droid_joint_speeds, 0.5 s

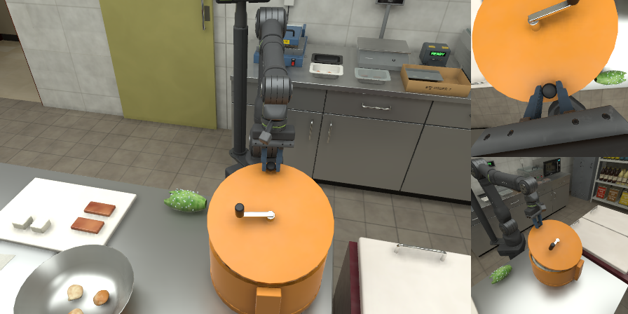R joints 34 -8 100 0 80 2, 302 -193 318, 11 -8 -99, -58 -81 0, 28. Camera 924 -699 951, -68 42 -60, 53 85 0

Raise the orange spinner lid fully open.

[0.02, 0.31, -0.72, 0.01, 0.30, -0.02, 1.00]
